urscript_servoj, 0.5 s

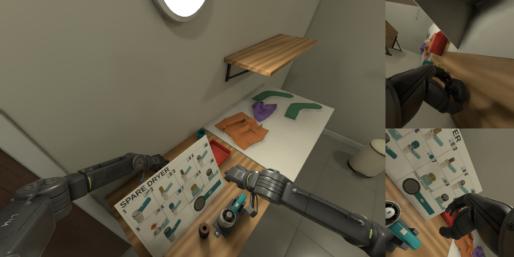R joints 22 54 -51 130 24 -62 12, 422 -160 201, 24 -22 -95, 67 75 -1, 33, tips 12 17 104, 20 62 106, 5 62 105, -9 33 56, -18 33 50. L joints 50 34 -85 62 86 -21 -53, 582 177 45, 27 13 -96, -43 90 0, 52, tips 13 -7 105, 20 -72 105, 5 -72 105, -8 -34 52, -17 -33 47. Torso joints 885. Base. Camera 136 0 760, 72 1 -69, 1 -100 0
servoj([0.3788, 0.9438, -0.8907, 2.2728, 0.4195, -1.0896, 0.2033]) # right
rq_move(151) # right
set_thumb([0.012, 0.017, 0.104]) # right
set_index([0.020, 0.062, 0.106]) # right
set_middle([0.005, 0.062, 0.105]) # right
set_ring([-0.009, 0.033, 0.056]) # right
set_little([-0.018, 0.033, 0.050]) # right
servoj([0.8789, 0.5943, -1.4830, 1.0845, 1.5018, -0.3657, -0.9202]) # left
rq_move(90) # left
set_thumb([0.013, -0.007, 0.105]) # left
set_index([0.020, -0.072, 0.105]) # left
set_middle([0.005, -0.072, 0.105]) # left
set_ring([-0.008, -0.034, 0.052]) # left
set_little([-0.017, -0.033, 0.047]) # left
set_torso([0.885])
set_base([0.000, 0.000, 0.0000])

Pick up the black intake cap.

rq_move(150) # right
set_thumb([0.013, 0.017, 0.104]) # right
set_little([-0.017, 0.033, 0.050]) # right
servoj([1.0272, 0.8468, -1.4716, 1.6143, 1.0383, -0.5863, -0.2563]) # left
rq_move(136) # left
set_thumb([0.014, -0.027, 0.102]) # left
set_index([0.019, -0.062, 0.104]) # left
set_middle([0.005, -0.061, 0.103]) # left
set_ring([-0.008, -0.034, 0.049]) # left
set_little([-0.017, -0.033, 0.045]) # left
set_base([0.000, 0.000, -0.0002])
